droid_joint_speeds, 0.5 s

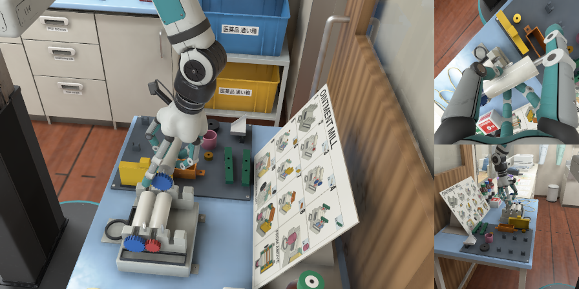R joints 23 52 99 -6 45 -15, 486 -198 177, -27 3 -96, 96 -5 -27, 33, tips 0 -25 146, 96 -31 142, 13 21 145, -13 21 146, -92 -30 144. Torso joints 929. Base. Camera 617 -831 776, -4 75 -66, 100 8 4

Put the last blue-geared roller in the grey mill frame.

[0.09, 0.59, -0.99, -0.22, 0.86, -0.11, 0.88, 0.000, 0.000, 0.000, 0.000, 0.000, 0.000, 0.000, -0.002, 0.000, -0.002, -0.002, 0.000, 0.000, 0.000, 0.000, 0.000, 0.000, 0.000, 0.000]
